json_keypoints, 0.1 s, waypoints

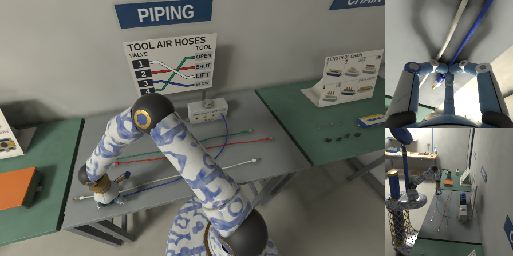R 325 393 850, 1 5 -100, -100 1 -1, 3, tips 0 -11 133, 8 6 132, -6 5 132. Base. Camera 15 132 1605, 63 -16 -76, -25 -97 0
{"arm": {"points": [324.7, 386.9, 969.7, 336.8, 393.3, 850.0, 314.0, 393.4, 849.8], "thumb": [0.0, -10.8, 132.7], "index": [7.7, 5.8, 131.9], "middle": [-6.1, 4.9, 132.1]}, "base": [0.0, 0.0, 0.000]}

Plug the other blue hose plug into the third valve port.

{"arm": {"points": [332.0, 379.9, 988.6, 345.9, 386.3, 868.8, 319.6, 386.4, 868.7], "thumb": [0.0, 5.9, 119.2], "index": [-11.7, -7.0, 112.4], "middle": [13.0, -7.1, 112.1]}, "base": [0.2, 0.1, 0.000]}
